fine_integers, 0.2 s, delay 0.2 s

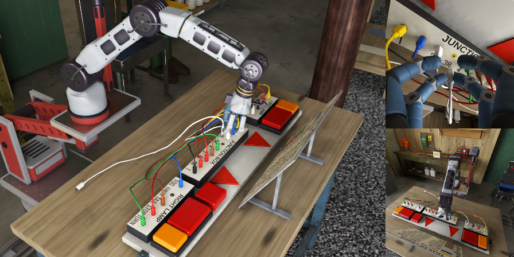R 925 82 968, -21 -12 -97, 57 -82 -2, 20, tips 18 -18 131, 18 18 131, -18 12 145, -18 -11 144. Base. Camera 1446 -932 1807, -45 67 -60, 83 56 1
92538,8164,96808,29215,9275,-3677,1959,1842,-1781,13066,1842,1778,13058,-1842,1165,14462,-1842,-1066,14426,0,0,0

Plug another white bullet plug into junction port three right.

92464,8137,96292,29213,9270,-3810,1926,1842,-1776,13067,1842,1794,13069,-1842,-716,13492,-1842,785,13463,2,9,0
